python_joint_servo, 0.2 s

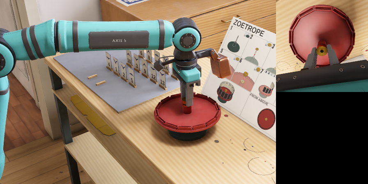R joints 17 12 84 0 84 -13, 749 -216 116, 0 0 -100, 8 100 0, 29. Camera 178 -1332 888, 30 81 -51, 92 -39 -8
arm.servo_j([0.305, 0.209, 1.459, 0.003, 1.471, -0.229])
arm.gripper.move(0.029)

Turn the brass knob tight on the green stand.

arm.servo_j([0.306, 0.210, 1.459, 0.004, 1.470, 0.302])
arm.gripper.move(0.000)
